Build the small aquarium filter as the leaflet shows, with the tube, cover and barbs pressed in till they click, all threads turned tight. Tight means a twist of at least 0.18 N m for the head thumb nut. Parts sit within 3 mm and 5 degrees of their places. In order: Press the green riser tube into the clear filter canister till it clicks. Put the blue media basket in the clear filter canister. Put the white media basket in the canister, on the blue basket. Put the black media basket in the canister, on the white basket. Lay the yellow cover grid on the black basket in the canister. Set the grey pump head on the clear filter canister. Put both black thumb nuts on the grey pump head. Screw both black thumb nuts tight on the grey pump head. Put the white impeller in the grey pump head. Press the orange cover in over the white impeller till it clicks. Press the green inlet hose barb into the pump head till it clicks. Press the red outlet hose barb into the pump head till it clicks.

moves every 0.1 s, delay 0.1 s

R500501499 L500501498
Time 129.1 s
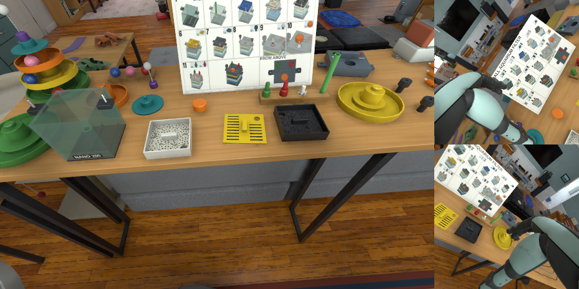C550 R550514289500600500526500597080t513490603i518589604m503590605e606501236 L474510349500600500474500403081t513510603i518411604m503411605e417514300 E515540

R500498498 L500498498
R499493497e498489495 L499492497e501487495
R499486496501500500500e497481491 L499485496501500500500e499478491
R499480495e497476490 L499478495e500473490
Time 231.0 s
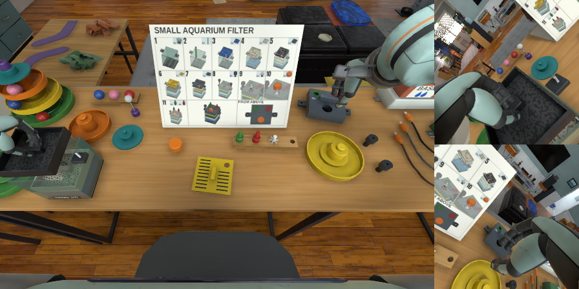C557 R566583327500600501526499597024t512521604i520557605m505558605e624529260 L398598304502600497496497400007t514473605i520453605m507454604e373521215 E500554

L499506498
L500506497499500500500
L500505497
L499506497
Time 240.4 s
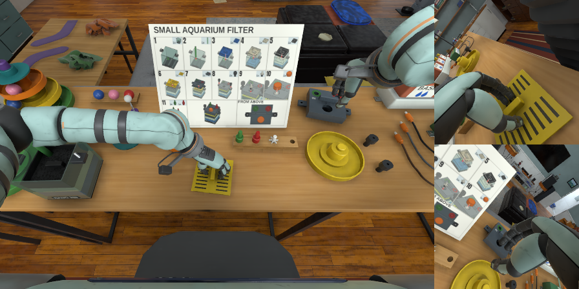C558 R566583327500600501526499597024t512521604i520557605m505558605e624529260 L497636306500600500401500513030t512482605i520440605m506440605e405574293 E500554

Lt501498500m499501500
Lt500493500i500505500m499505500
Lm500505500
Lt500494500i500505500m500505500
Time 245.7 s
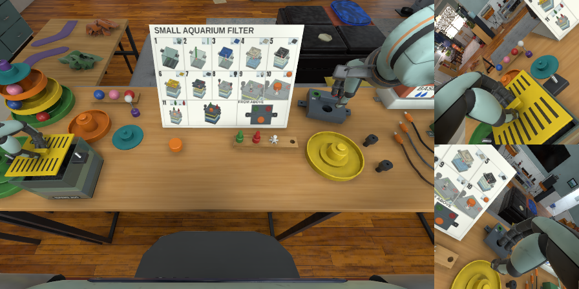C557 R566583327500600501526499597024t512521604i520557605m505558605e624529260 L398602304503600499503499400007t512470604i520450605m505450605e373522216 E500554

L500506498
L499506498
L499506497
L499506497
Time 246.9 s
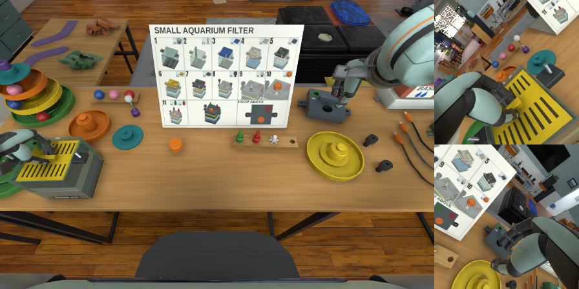C557 R566583327500600501526499597024t512521604i520557605m505558605e624529260 L398609304503600499503499400007t512470604i520450605m505450605e371524220 E500554

L500506498
L500506498
hold
hold
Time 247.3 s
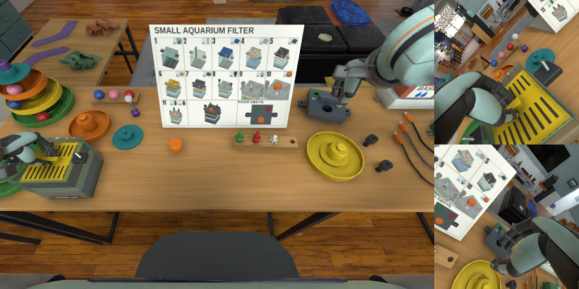C557 R566583327500600501526499597024t512521604i520557605m505558605e624529260 L398611304503600499503499400007t512470604i520450605m505450605e371525221 E500554

Ri500501500 L499502497i499507498m500505498
Rt500497500i500503500m500503500 Lt501494498i499503499m500503499
Lt500501500i500499500m499500500
Lm500499500
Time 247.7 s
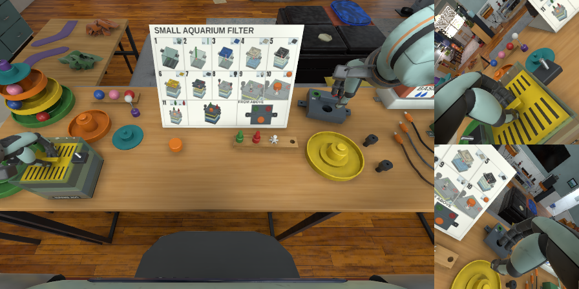C557 R566583327500600501526499597028t512519604i520560605m506560605e624529260 L398611304503600499503499400009t512471605i520450605m505450605e371525221 E500554

Lt500501500i500498500m500498500
Lt500501500i500498500m500497500
Lt500503500i500497500m500496500
Lt500507500i500494500m500493500
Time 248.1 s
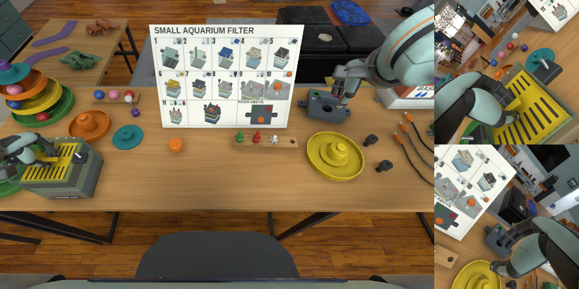C557 R566583327500600501526499597030t512518604i520560605m506561605e624529260 L398611304503600499503499400014t512473605i520447605m505447605e371525221 E500554

hold
Lt501504500
hold
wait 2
R504500505 L500494498
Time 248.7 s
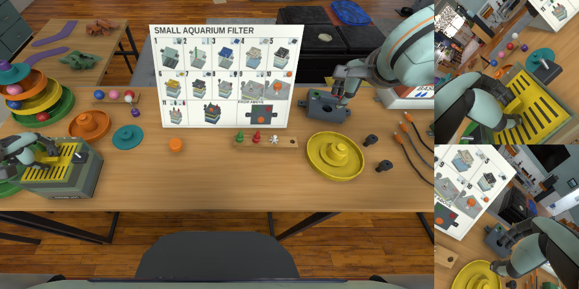C557 R566583327500600501526499597030t512518604i520560605m506561605e624529260 L398611304503600499503499400025t513479605i520442605m505441605e371525221 E500554

R511500515 L500482498
R519500525 L502468499m500501500
R525500534 L504458500500502500500
R528502539 L510455504500505500500
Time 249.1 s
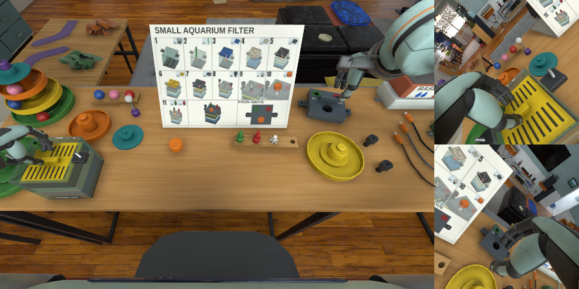C557 R572583336500600500526500597030t512518604i520560605m506561605e625531261 L399601304503600499503499400025t513479605i520442605m505441605e374521215 E500554

R529504542 L519456510501508500500
R529509542 L528466517501510501500
R528514542 L536479524500511501500
R526521539 L541491527500511500500
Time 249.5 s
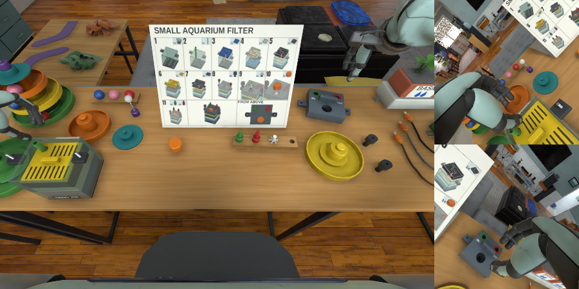C557 R585586356500600500526500597030t512518604i520560605m506561605e622536268 L408583311501600499490499400025t513479605i520442605m505442605e371523222 E500554

R523529535 L542499528501511500500
R519537527501500500500 L538503524501509501500
R514543519 L533504520501507500500e503523563
R509542510 L526503514501505500500e507518553
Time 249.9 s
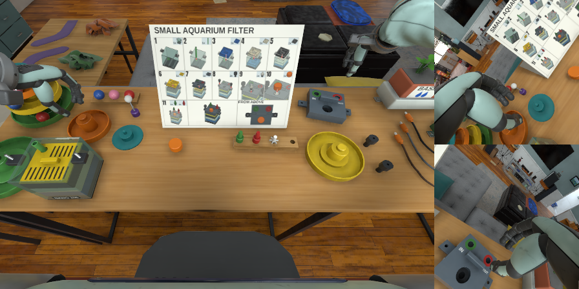C558 R594600370500600499526501597030t512518604i520560605m506561605e618545275 L426583323500600499475499403025t513479605i520442605m505442605e369531243 E500554

R505538503 L519501509501504500500e508515543
R501531499 L511501505e507510532
R499523497 Le505509523
R499514497500500500500 L499500498501500500500
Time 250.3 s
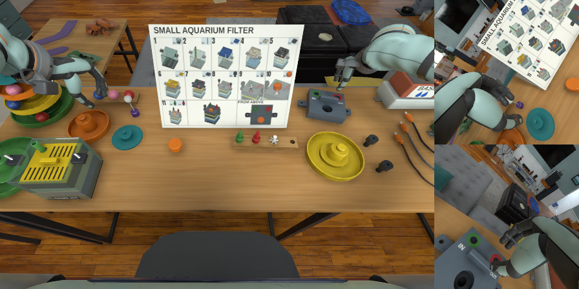C558 R596615373500600500526500597030t512518604i520560605m506561605e617552277 L433583327500600499471499404025t513479605i520442605m505442605e370533251 E500554

hold
hold
hold
hold
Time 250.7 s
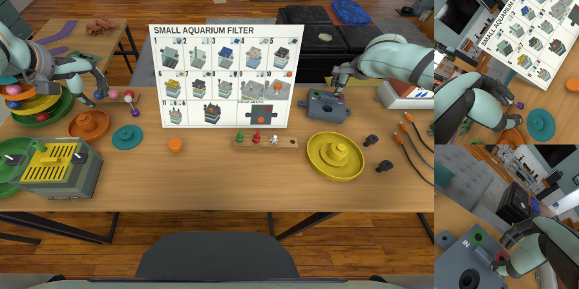C558 R596617373500600500526500597030t512518604i520560605m506561605e616552278 L433583327500600500471500404025t513479605i520442605m505442605e370533251 E500554

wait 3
R499507497 L499499498
R498515497
R499519497
R500520496
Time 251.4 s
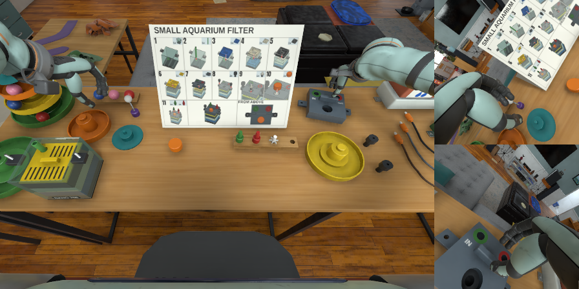C558 R596621373499600500526500597030t512518604i520560605m506561605e616555279 L433583327500600500471500404025t513479605i520442605m505442605e370533250 E500554

R499516496
R499511497
R500506497
hold
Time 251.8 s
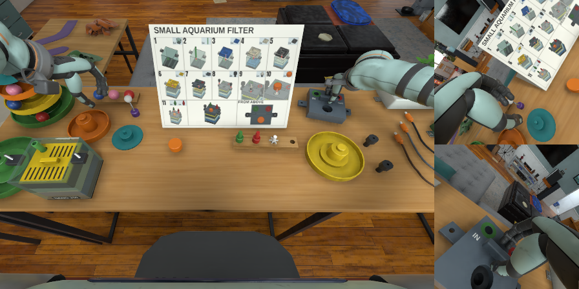C558 R596628373500600500526500597030t512518604i520560605m506561605e615558279 L433583327500600500471500404025t513479605i520442605m505442605e370533250 E500554

hold
Rt500504500i500498500m500497500
R499500497500500499500t500506500i500496500m500495500
Ri500496500
Rt500505500i500496500m500495500
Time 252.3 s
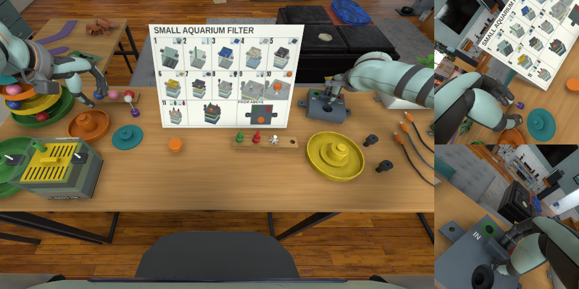C558 R596628373500600500526500597023t512522604i520558605m506557605e615558279 L433583327500600500471500404025t513479605i520442605m505442605e370533250 E500554

Rt500504500i500495500m500495500
Rt500504500m500495500
Rt500504500i500495500m500495500
Rt500504500i500495500m500495500
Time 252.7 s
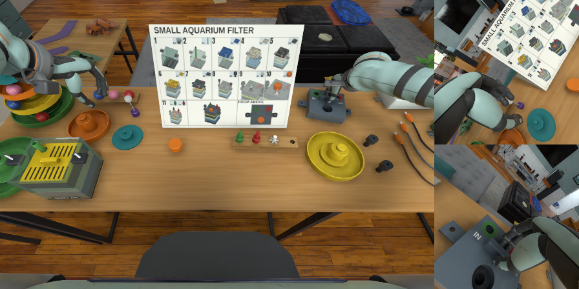C558 R596628373500600500526500597012t513527604i520553605m506551605e615558279 L433583327500600500471500404025t513479605i520442605m505442605e370533250 E500554

Rt500505500i500495500m500497500
Rt500501500i500499500m500499500
Rt501507498i499497499m499496498
Rt501513495i499494498m499493497
Rt502517494i499492497m499492496
Rm500492496
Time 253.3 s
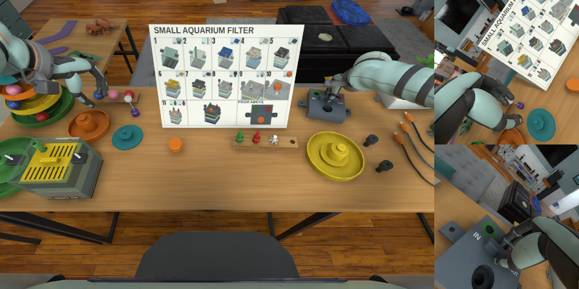C558 R596628373500600500526500597007t513530604i520549605m505549605e615558279 L433583327500600500471500404025t513479605i520442605m505442605e370533250 E500554

R499497496i498491497m500491496
R499487496i498492497e488499513
R500474497t502517494e489492513
R499461496
R497450494501498500500
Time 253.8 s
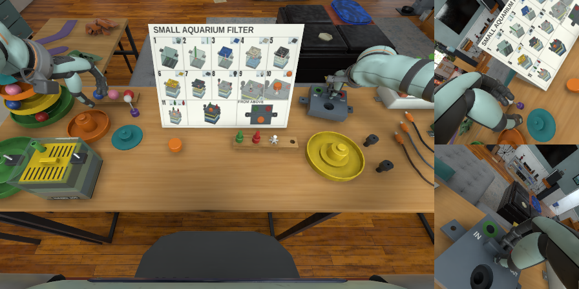C558 R596620373500600500526500597007t513529605i519549605m506549605e616552278 L433583327500600500471500404025t513479605i520442605m505442605e370533250 E500554

R495447490500497500500
R492448486500497500500
R489450481500496500500
R486453475500494500500
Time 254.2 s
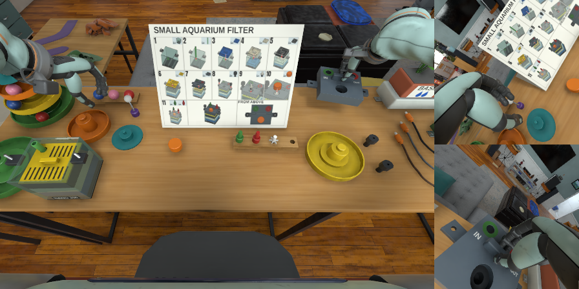C558 R593598369501600501521499598007t513529605i519549605m506549605e620541272 L433583327500600500471500404025t513479605i520442605m505442605e370533250 E500554

R482459469500494500500
R479465464499493500500
R476472460499492501500
R474479456499493501500
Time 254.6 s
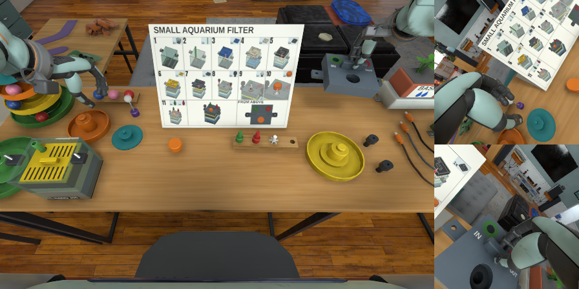C558 R585581355501600501511499599007t513529605i519549605m506549605e624534262 L433583327500600500471500404025t513479605i520442605m505442605e370533250 E500554

R473487455499493500500e499491497
R473493456499493500500t500517493
R476497461500494500500
R481501467499496501500
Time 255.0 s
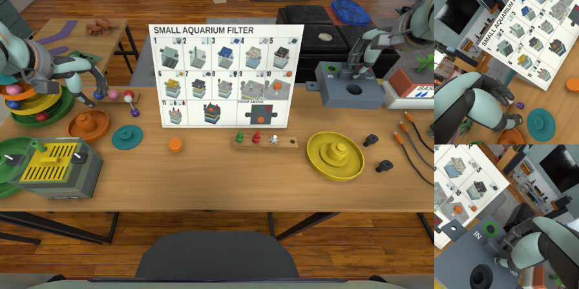C558 R574577337501600501501499600007t513529605i519549605m506549605e627529254 L433583328500600500471500404025t513479605i520442605m505442605e370533251 E500554

R485503474499497501500
R489502482
R494501490
hold
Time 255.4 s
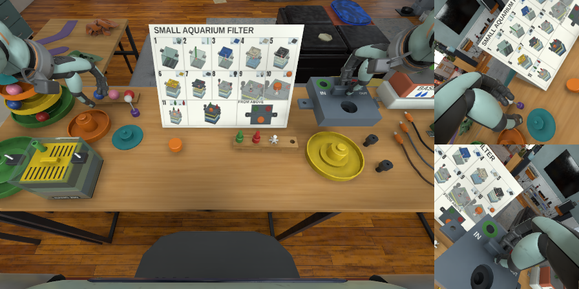C558 R568578328500600501498499600007t512529604i519549605m506549605e627529252 L433583328500600500471500404025t513479605i520442605m505442605e370533251 E500554

R500499497
hold
hold
B499505500
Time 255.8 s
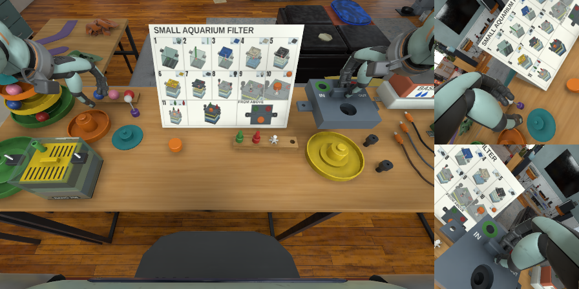C558 R568578327500600500497500600007t512529604i519549605m506549605e627529252 L433583328500600500471500404025t513479605i520442605m505442605e370533250 E500554

B498513500
B496522500
B495531500
B493539500
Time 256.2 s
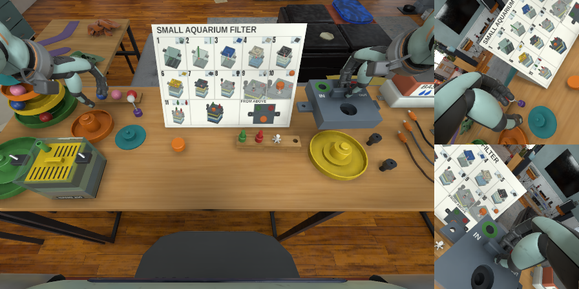C558 R567579327500600500498500600007t512529604i519549605m506549605e622529251 L432583327499600500471500404025t513479605i520442605m505442605e365533249 E500554

B492547500
B491553500
B490557500
B489562500
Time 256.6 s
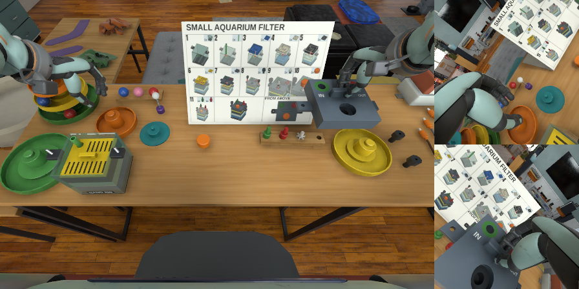C558 R568578327500600500497500600007t512529604i519549605m506549605e623529251 L433583327500600500471500404025t513479605i520442605m505442605e366533250 E500554

B489565500
B489566500
B489566500
B488566500
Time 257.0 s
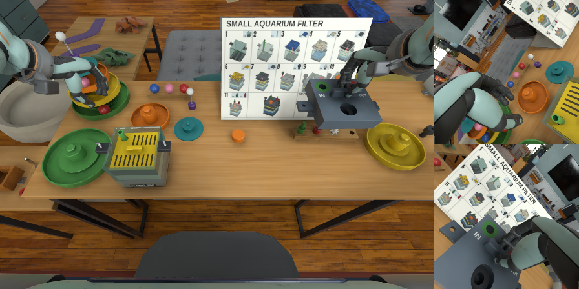C558 R568578328500600500497500600007t512529604i519549605m506549605e624529251 L433583328500600500471500404025t513479605i520442605m505442605e367533250 E500554

B489564500
B490559500
B490555500
B489550500
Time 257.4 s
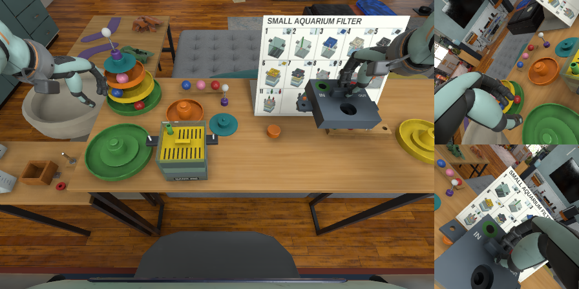C557 R568578328500600501498499600007t512529604i519549605m506549605e625529254 L433583329500600500471500404025t513479605i520442605m505442605e368534253 E500554

B490542500
B491534500
B493526500
B495517500
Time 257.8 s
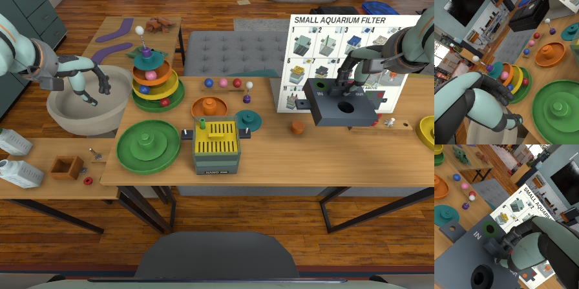C557 R568578331501600501498499600007t512529604i519549605m506549605e627530259 L434584331500600500471500404025t513479605i520442605m505442605e371535258 E500554

B498508500
hold
hold
hold
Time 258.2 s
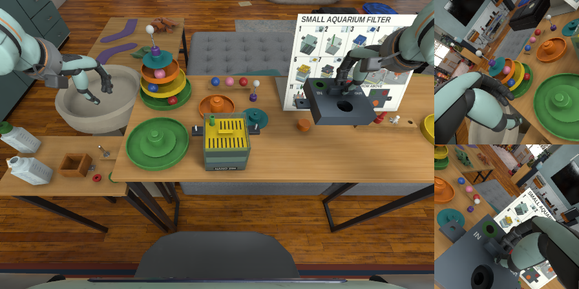C557 R569579333500600500498500600007t512529604i519549605m506549605e627531262 L434584333500600500471500404025t513479605i520442605m505442605e372536261 E500554

hold
hold
hold
hold
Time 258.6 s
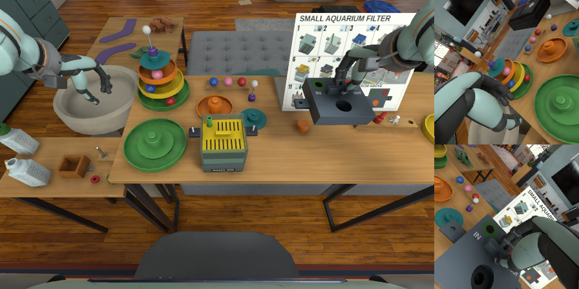C557 R568579333500600500497500600007t512529604i519549605m506549605e626531260 L433584333500600500471500404025t513479605i520442605m505442605e371535259 E500554

hold
hold
R488499498
R473498497
